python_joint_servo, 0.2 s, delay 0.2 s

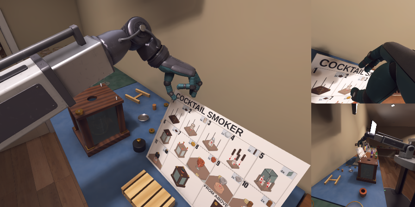R joints 11 104 90 -29 -70 30, 682 -207 1161, 0 -18 -98, 73 -67 12, 44, tips 15 18 122, 23 77 123, 6 77 123, -9 31 78, -19 32 71. Torso joints 706. Base. Camera 251 -439 1457, 65 52 -56, 61 -79 -2
arm.servo_j([0.196, 1.820, 0.090, -0.500, -1.222, 0.532])
arm.gripper.move(0.044)
arm.move_thumb(0.015, 0.018, 0.122)
arm.move_index(0.023, 0.077, 0.123)
arm.move_middle(0.006, 0.077, 0.123)
arm.move_ring(-0.009, 0.031, 0.078)
arm.move_little(-0.019, 0.032, 0.071)
torso.move(0.706)
base.move(0.000, 0.000, 0.000)

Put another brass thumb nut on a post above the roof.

arm.servo_j([0.150, 1.811, 0.110, -0.349, -1.101, 0.279])
arm.move_index(0.023, 0.076, 0.123)
arm.move_ring(-0.008, 0.031, 0.077)
arm.move_little(-0.018, 0.032, 0.071)
